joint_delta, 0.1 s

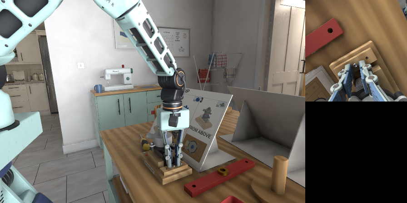R joints 27 55 38 98 -46 45 -53, 543 4 57, -1 -1 -100, -100 5 1, 17. Torso joints 369. Base. Camera 362 -501 374, 22 95 -20, 97 -23 -4

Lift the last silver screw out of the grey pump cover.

R520473530506513529493501 T501
